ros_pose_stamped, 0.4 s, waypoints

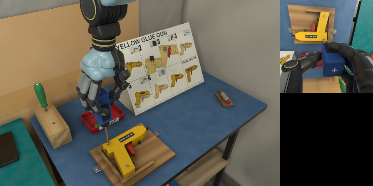R 693 -42 976, 2 10 -99, 9 99 11, 35, tips 0 -22 173, 30 14 176, 0 37 178, -30 18 176. Camera 233 230 1407, 59 -53 -60, -67 -74 -1
pose: {position: {x: 0.6935, y: -0.0416, z: 0.9757}, orientation: {x: 0.047, y: 0.997, z: 0.053, w: 0.008}}
gripper: {position: 0.0354}
thumb: {thumb_x: 0.0000, thumb_y: -0.0215, thumb_z: 0.1732}
index: {index_x: 0.0303, index_y: 0.0143, index_z: 0.1756}
middle: {middle_x: 0.0000, middle_y: 0.0372, middle_z: 0.1785}
ring: {ring_x: -0.0303, ring_y: 0.0182, ring_z: 0.1763}

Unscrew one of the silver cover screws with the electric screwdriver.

pose: {position: {x: 0.6923, y: -0.0419, z: 0.9657}, orientation: {x: 0.047, y: 0.998, z: 0.050, w: 0.004}}
gripper: {position: 0.0208}
thumb: {thumb_x: 0.0000, thumb_y: -0.0067, thumb_z: 0.1674}
index: {index_x: 0.0303, index_y: 0.0126, index_z: 0.1751}
middle: {middle_x: 0.0000, middle_y: 0.0148, middle_z: 0.1743}
ring: {ring_x: -0.0303, ring_y: 0.0126, ring_z: 0.1744}
